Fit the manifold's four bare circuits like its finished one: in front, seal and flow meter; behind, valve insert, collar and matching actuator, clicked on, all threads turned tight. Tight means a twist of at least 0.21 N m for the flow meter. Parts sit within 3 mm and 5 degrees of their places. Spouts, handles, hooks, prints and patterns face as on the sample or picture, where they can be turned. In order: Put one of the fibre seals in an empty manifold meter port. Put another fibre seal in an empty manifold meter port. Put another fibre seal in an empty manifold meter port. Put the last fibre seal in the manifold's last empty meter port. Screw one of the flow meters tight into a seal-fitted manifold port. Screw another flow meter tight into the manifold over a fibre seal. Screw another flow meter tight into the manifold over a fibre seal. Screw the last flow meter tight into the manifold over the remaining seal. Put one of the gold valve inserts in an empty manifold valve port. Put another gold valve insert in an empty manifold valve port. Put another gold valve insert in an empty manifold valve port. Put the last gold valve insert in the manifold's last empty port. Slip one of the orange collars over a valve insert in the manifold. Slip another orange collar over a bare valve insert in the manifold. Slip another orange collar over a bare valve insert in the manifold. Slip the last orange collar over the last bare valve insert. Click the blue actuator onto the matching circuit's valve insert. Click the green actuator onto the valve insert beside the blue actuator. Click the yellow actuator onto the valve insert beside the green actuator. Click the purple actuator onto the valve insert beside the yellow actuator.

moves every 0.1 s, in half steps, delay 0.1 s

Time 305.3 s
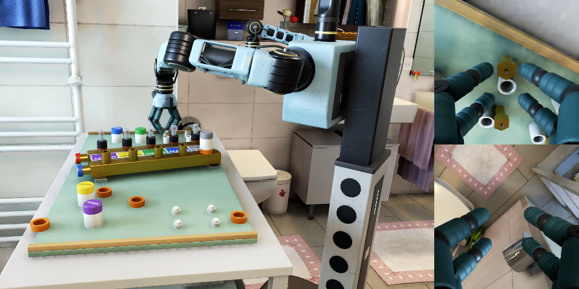C518 R539563665500600500443500417034t518475631i519525631m481525631r481476631e614527660 L457599589500600500582500557023t519519631i519480631m481481631r481520631e479524518

Lt500496500i500504500m500504500r500496500
Lt500499500i500503499m500503499r500497499
L502496497t500495498i500508497m500508497r500492497
L502484497t500493497i500513495m500512495r500488495
L500468496t500492497
L498444485501496498500r500493498
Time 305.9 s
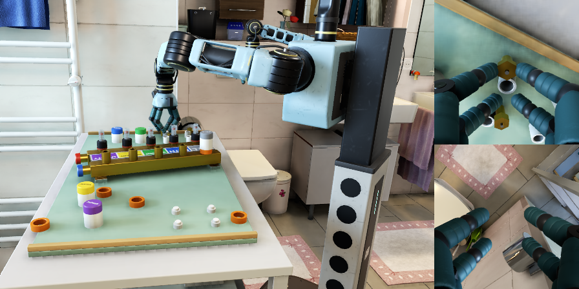C518 R539563665500600500444500417034t518475631i519525631m481525631r481476631e614527660 L457598589500600500582500557014t519515630i519485630m481490629r481511629e479524518

L493428468501494498500i500512496m500504499
L489422437500490500500
L482424410500488500500
L479432387500482500500
L476440376500478500500e498468390
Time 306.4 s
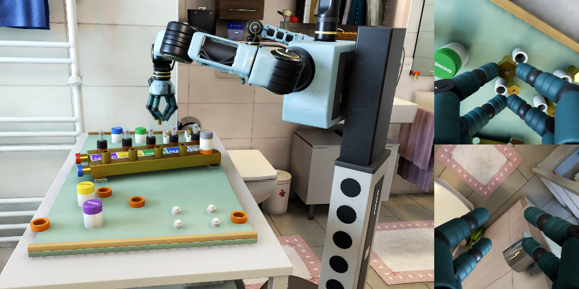C518 R539564665500600500444500417034t518475631i519525631m481525631r481476631e614527660 L455585581500600500579500561013t519515630i519486631m481494628r481507628e478517508

L475448371498472499500e506474389
L474454368499466497500
L472460367499462497500
L473464365498458499500
L473468363498456499500
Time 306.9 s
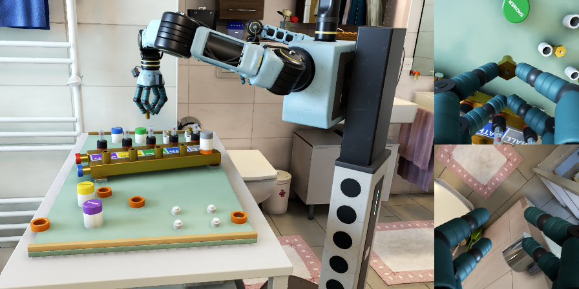C518 R539563665500600500443500417034t518475631i519525631m481525631r481476631e614527660 L449574555500600501565499576013t519515630i519486631m481494628r481507628e479512484

L473472363498454499500
L473478363498454499500
L473482363498456499500
L473488363498460499500e540528421
L473494363498466499500
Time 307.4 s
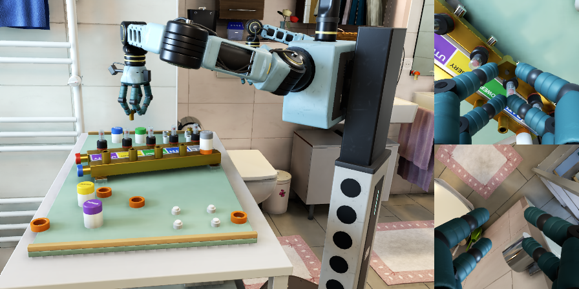C518 R539563664500600500444500417034t518475631i519525631m481525631r481476631e613527660 L443568527500600501538499592013t519515630i519486631m481494628r481507628e485517462

L473504363498472499500
L473516365497476498500
L477532379496480500500
L482546401497486501500
L489550433497490501500
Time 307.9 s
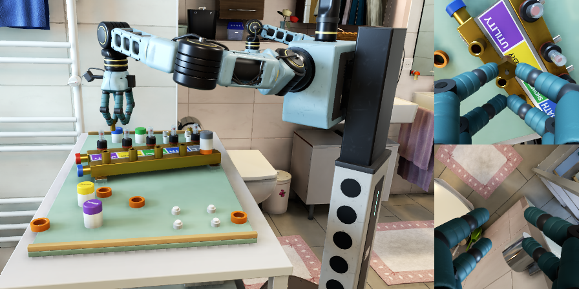C518 R539563664500600500443500417034t518475631i519525631m481525631r481476631e613527660 L437570500500600501518498598013t519515630i519486631m481494628r481507628e494525448

L495548462
L499532483
L501516494
hold
hold
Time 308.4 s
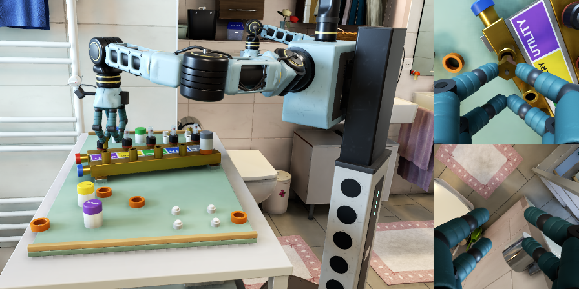C518 R539563664500600500443500417034t518475631i519525631m481525631r481476631e613527660 L435578491500600500514500599013t519515630i519486631m481494628r481507628e496530445

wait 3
L503498502
hold
L503498502
hold
hold
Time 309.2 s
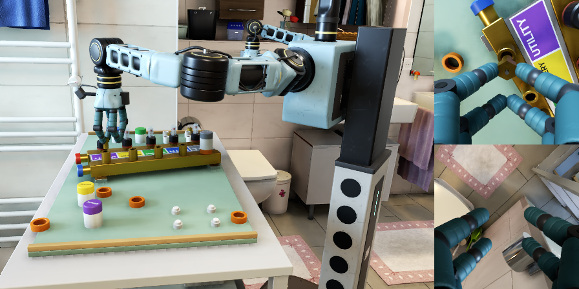C518 R539563664500600500443500417034t518475631i519525631m481525631r481476631e613527660 L435578491500600500514500599013t519515630i519486631m481494628r481507628e496530445

L502508501
L502516501500498500500
L500524500
L501526498
L503528499
L503524499
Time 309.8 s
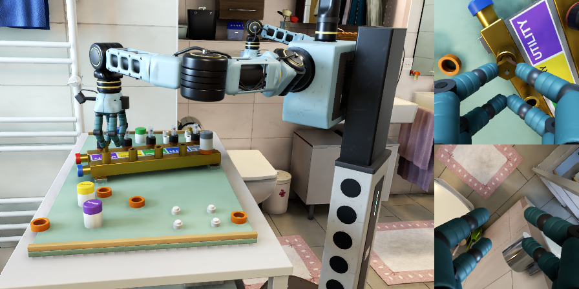C518 R539563664500600500444500417034t518475631i519525631m481525631r481476631e613527660 L435582491500600500513500599013t519515630i519486631m481494628r481507628e496530445

L503516499
hold
hold
hold
Lt500495499i500509497m500502499r500498499
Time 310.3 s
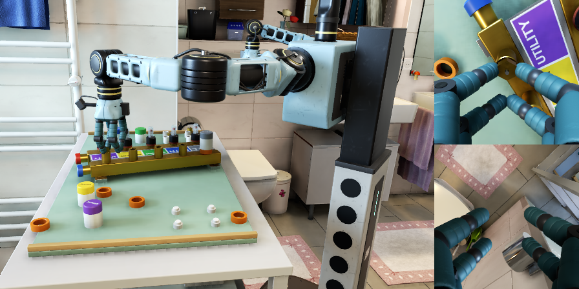C518 R539563664500600500443500417034t518475631i519525631m481525631r481476631e613527660 L435585491500600500513500599013t519515630i519486631m481494628r481507628e496530445

Lt500498500i500503499m500501500r500499500
Lt500501500i500499500m500499500r500501500
L502496501t500503500i500497500m500497500r500503500
L503484499t500504500i500496500m500496500r500504500
L503466499
L503442499t500501500i500497500m500494501r500506501
